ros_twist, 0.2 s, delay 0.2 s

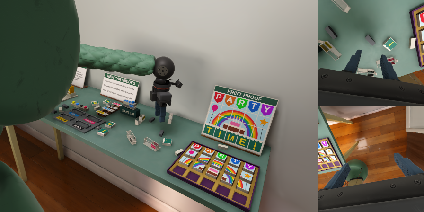R 697 -508 294, 0 0 -100, 0 -100 0, 110. L 738 169 99, 0 -1 -100, -64 -77 1, 47. Base. Camera 56 -213 511, 79 45 -42, 52 -85 7

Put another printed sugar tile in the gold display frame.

right_twist: {linear: {x: 0.000, y: 0.000, z: 0.000}, angular: {x: 0.00, y: 0.00, z: 0.00}}
right_gripper: {position: 0.110}
left_twist: {linear: {x: 0.057, y: 0.227, z: 0.025}, angular: {x: 0.02, y: -0.02, z: -0.40}}
left_gripper: {position: 0.047}
cmd_vel: {linear: {x: 0.000, y: 0.000}, angular: {z: 0.00}}
